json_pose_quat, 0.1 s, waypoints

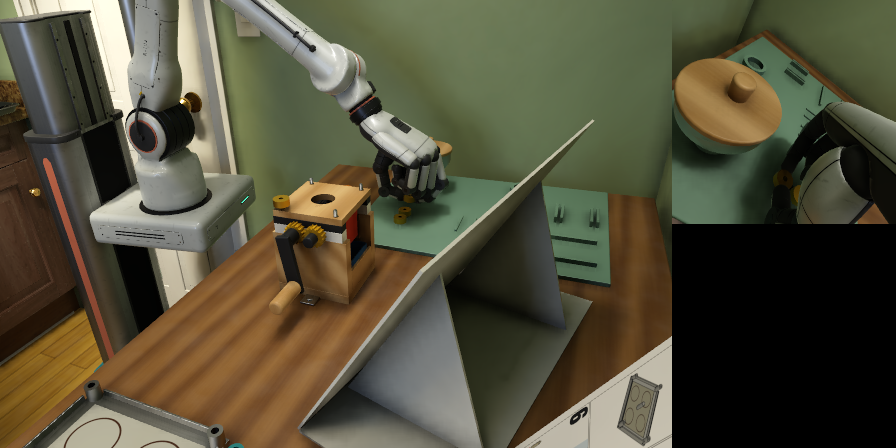R 631 -43 20, 0 0 -100, 99 -16 0, 7, tips 24 45 154, 25 85 157, 9 61 97, -14 57 87, -30 56 78. Base. Camera 763 -972 463, -26 85 -46, 96 27 -6
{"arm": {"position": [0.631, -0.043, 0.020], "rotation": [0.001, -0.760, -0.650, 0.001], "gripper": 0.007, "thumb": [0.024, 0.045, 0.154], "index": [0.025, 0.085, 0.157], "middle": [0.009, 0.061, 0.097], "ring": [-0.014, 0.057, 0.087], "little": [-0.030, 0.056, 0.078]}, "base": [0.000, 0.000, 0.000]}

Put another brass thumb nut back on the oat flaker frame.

{"arm": {"position": [0.631, -0.043, 0.097], "rotation": [-0.002, -0.759, -0.651, -0.001], "gripper": 0.000, "thumb": [0.025, 0.050, 0.153], "index": [0.026, 0.079, 0.154], "middle": [0.009, 0.061, 0.091], "ring": [-0.015, 0.058, 0.081], "little": [-0.030, 0.058, 0.073]}}
